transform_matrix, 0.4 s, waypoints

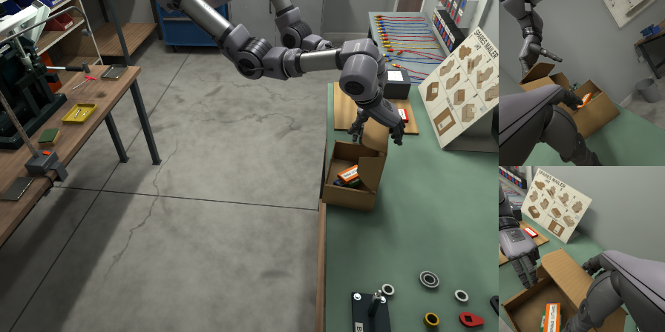R 651 -86 1055, -20 8 -98, 77 63 -11, 96, tips 15 -12 123, 26 105 124, 5 106 125, -16 107 122, -40 102 103. L 566 64 910, 12 -39 -91, -28 87 -40, 96, tips 15 12 123, 26 -106 124, 5 -106 126, -11 -40 66, -27 -38 59. Base. Camera 895 -897 1660, -48 56 -67, 79 61 -5
right matrix: -0.610 0.765 -0.204 0.651 0.770 0.634 0.076 -0.086 0.188 -0.111 -0.976 1.055; gripper: 0.096; thumb: 0.015 -0.012 0.123; index: 0.026 0.105 0.124; middle: 0.005 0.106 0.125; ring: -0.016 0.107 0.122; little: -0.040 0.102 0.103
left matrix: -0.952 -0.281 0.125 0.566 -0.307 0.870 -0.385 0.064 0.000 -0.405 -0.914 0.910; gripper: 0.096; thumb: 0.015 0.012 0.123; index: 0.026 -0.106 0.124; middle: 0.005 -0.106 0.126; ring: -0.011 -0.040 0.066; little: -0.027 -0.038 0.059
base: 0.000 0.000 0.000

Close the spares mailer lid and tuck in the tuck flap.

right matrix: -0.619 0.761 -0.191 0.641 0.764 0.641 0.076 -0.089 0.180 -0.099 -0.979 1.054; little: -0.039 0.101 0.104
left matrix: -0.952 -0.278 0.130 0.565 -0.307 0.868 -0.390 0.064 -0.004 -0.411 -0.912 0.897; index: 0.026 -0.105 0.124; middle: 0.005 -0.106 0.125
